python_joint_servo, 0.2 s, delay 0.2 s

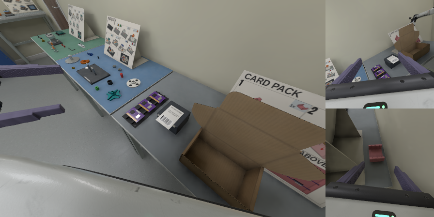R joints 42 85 -44 53 -45 79 -85, 456 -599 124, 51 51 -69, 71 -70 0, 105. L joints -29 38 72 129 131 -83 129, 301 326 302, 61 -78 -18, -79 -58 -18, 128. Torso joints 381. Base. Camera 144 15 484, 62 13 -78, 20 -98 0
right.servo_j([0.728, 1.488, -0.773, 0.927, -0.788, 1.381, -1.490])
right.gripper.move(0.105)
left.servo_j([-0.501, 0.665, 1.259, 2.246, 2.288, -1.447, 2.244])
left.gripper.move(0.128)
torso.move(0.381)
base.move(0.000, 0.000, 0.000)

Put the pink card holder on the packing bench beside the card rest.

right.servo_j([0.650, 1.443, -0.810, 1.041, -0.761, 1.199, -1.473])
